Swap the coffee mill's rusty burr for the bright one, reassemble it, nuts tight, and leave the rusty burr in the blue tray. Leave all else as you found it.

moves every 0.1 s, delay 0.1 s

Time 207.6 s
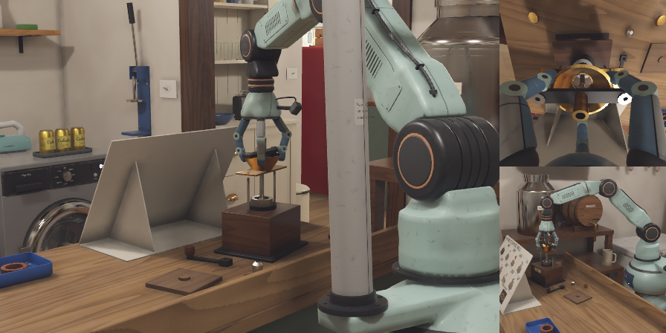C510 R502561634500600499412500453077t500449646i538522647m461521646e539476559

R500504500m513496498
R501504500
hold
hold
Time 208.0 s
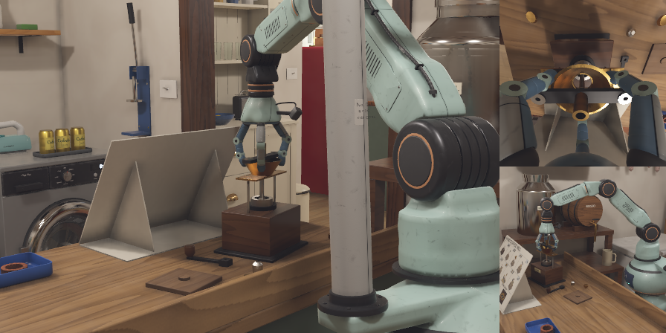C510 R502564634500600499412500453077t500449646i539522647m461522646e539476559

R500498499
hold
R500498500499500500500
R500498500
R500501500
R500506499
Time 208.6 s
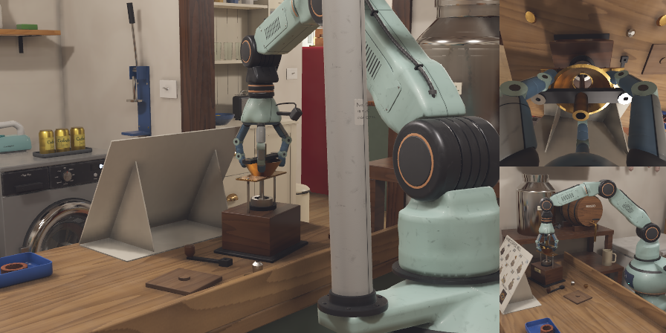C510 R502564634500600498412499453077t500450646i539522647m461522646e539477560

R500509499
R500510500
R500510500
R500510499i488494497m511494498
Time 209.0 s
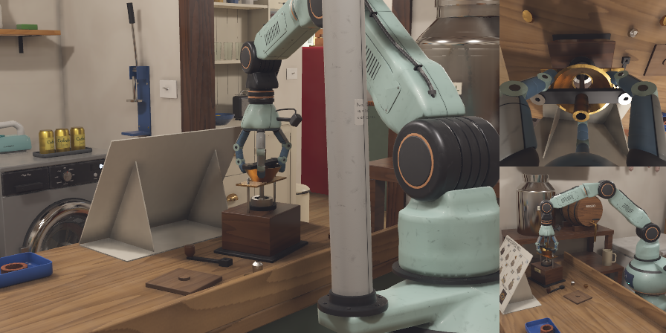C510 R502568634500600498412499453077t500450646i538522647m462522646e538478560

R500509499
R500507499
R500506499
R500506500
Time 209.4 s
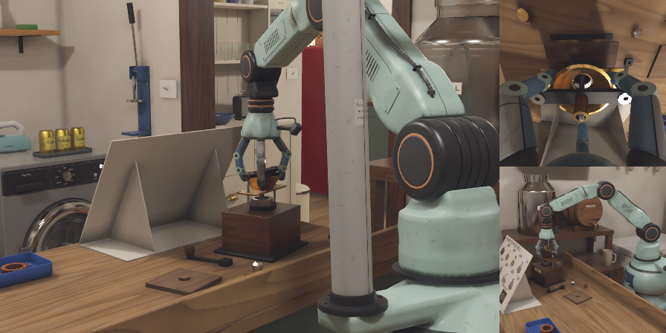C510 R502572634500600498412499453076t500449646i537522646m461522646e538479561

R500507500
R500506500
R500504499
hold
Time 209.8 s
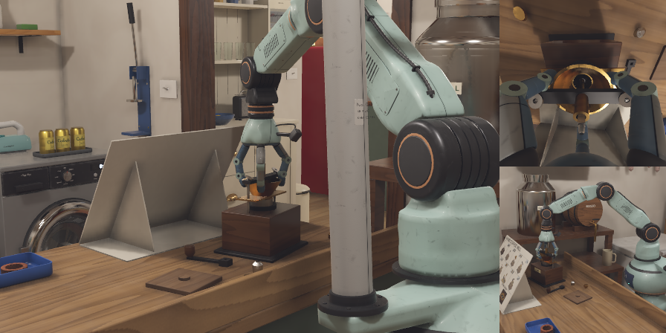C510 R502576634500600498412499453076t500449646i537522646m461522646e538480562

hold
R500499500
hold
R500500500t500503500i495497499m506497499
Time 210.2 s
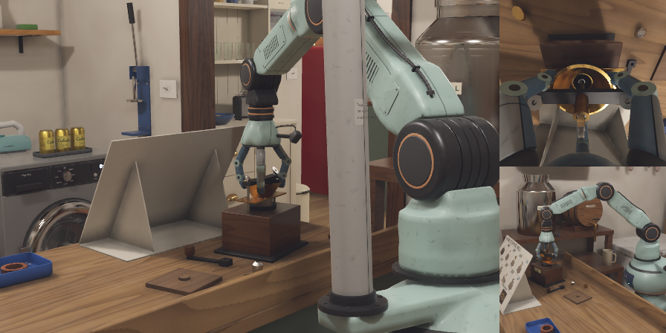C510 R502576634500600499412499453076t500449646i537522646m461521646e537481562

Rt500499500i499500500m500500501
Rt500498500i502501500m498501500
Rt500496500i503502500m496502500
Rt500490500i512507500m489507499
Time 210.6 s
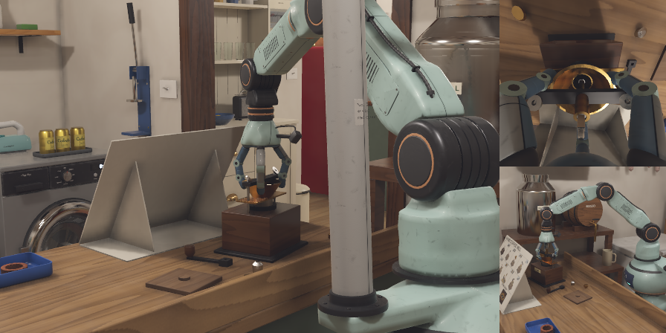C510 R502576634500600499412499453079t500448646i539523647m460522647e537481562

Rt500489500i517509500m487508500
Rt500495500i512506500m491506500
Ri504502500
hold
